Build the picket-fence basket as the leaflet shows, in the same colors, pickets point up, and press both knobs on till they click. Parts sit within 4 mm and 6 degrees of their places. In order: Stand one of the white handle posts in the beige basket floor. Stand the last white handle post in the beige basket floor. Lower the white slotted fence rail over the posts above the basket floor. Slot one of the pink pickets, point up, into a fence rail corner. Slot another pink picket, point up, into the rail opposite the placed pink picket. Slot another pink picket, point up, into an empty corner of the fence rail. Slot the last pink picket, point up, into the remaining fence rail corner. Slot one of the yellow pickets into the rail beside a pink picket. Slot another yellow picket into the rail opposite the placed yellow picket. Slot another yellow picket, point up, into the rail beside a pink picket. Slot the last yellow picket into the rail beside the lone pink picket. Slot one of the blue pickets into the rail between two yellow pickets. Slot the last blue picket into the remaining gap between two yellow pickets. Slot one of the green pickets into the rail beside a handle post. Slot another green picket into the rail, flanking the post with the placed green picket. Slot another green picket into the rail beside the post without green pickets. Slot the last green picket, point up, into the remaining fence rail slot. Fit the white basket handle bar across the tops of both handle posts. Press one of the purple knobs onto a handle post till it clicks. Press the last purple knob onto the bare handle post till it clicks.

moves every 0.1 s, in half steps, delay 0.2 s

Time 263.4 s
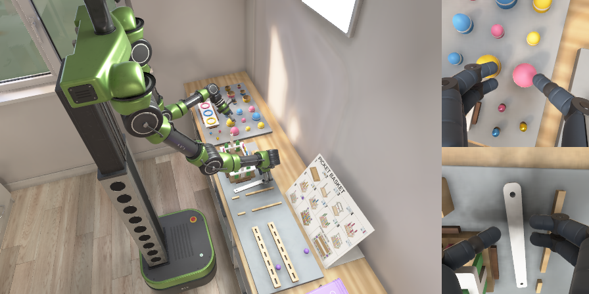C545 R534814496501600498537498407032t500475630i512523630m488524630e470719449 L496790599539587529541512409043t500531645i512470646m488471646e403732540

hold
hold
R496510499500502500500
R496520499
hold
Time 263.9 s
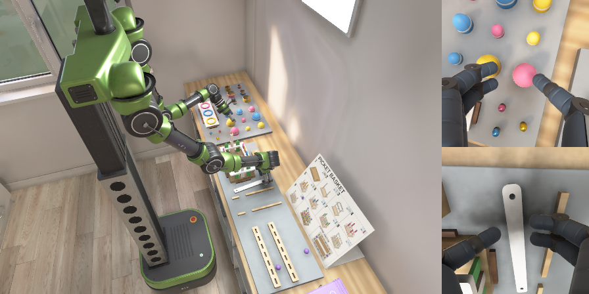C545 R535816496501600498537498407032t500475630i512523630m488524630e472718449 L496790599539587529541512409043t500531645i512470646m488471646e403732540

R498508498
hold
hold
hold
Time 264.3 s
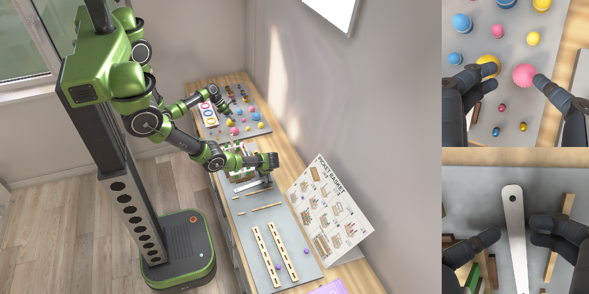C545 R535818496501600498537497407032t500475630i512523630m488524630e474716450 L496790599539587529541512409043t500531645i512470646m488471646e403732540

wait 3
R498498498
hold
hold
R498506498t500505500i500495500m500495500
R498512498
R498512498t500505500i500495500m500495500
Rt500505500i500495500m500495500
